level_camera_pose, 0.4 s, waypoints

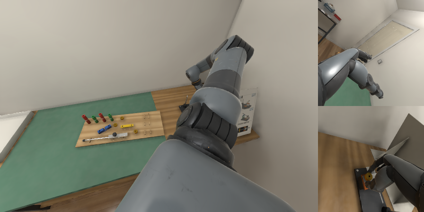R 317 561 595, 0 100 0, 88 0 -47, 12, tips 16 28 123, 25 68 125, 6 44 64, -13 42 57. L -516 130 -70, -25 2 97, 96 -11 26, 96, tips 17 13 122, 29 -106 123, 6 -107 125, -18 -107 121. Base. Head -57 48. Camera 1477, 0 74 67, 100 0 0
R579640399500600500588500453012t500500500i500500500m500500500r500500500 L371532232475502597596489526096t500500500i500500500m500500500r500500500 B500500500 E500500

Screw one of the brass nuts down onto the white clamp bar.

R570640398498600498588501453022t500491500i501504499m500500504r500499504 B500500499 E501500
